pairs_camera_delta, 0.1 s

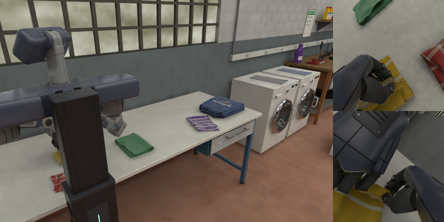R -655 219 1400, -17 95 27, -76 4 -64, 0, tips 17 45 122, 21 59 126, 4 58 125, -12 53 122, -28 56 109. L -583 255 1320, -17 95 26, -77 4 -64, 0, tips 16 -44 121, 22 -59 124, 4 -60 124, -12 -58 121, -28 -59 109. Base. Camera 1611, 0 -92 -40

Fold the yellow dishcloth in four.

R: position x=+0 y=+3 z=+6 rotation rx=-0.5 ry=-0.1 rz=+0.2 thumb thumb_x=+3 thumb_y=+26 thumb_z=-15 index index_x=-1 index_y=-18 index_z=-8 middle middle_x=+0 middle_y=-9 middle_z=-4 ring ring_x=+0 ring_y=+0 ring_z=+0 little little_x=+0 little_y=-1 little_z=+0 | L: position x=+2 y=+3 z=+5 thumb thumb_x=+3 thumb_y=-23 thumb_z=-12 index index_x=-1 index_y=+16 index_z=-6 middle middle_x=+0 middle_y=+7 middle_z=-2 ring ring_x=+0 ring_y=+2 ring_z=+0 little little_x=+0 little_y=+1 little_z=+0
